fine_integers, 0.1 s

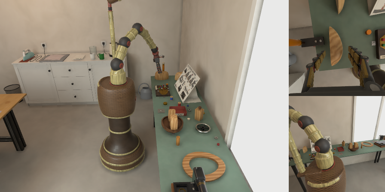R 448 531 120, 23 -1 -97, 0 -100 1, 80. Base. Camera 457 -1891 1083, -8 87 -48, 100 7 -3
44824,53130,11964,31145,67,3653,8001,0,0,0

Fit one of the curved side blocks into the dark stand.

45482,53053,9057,31191,68,3725,6979,-13,11,1
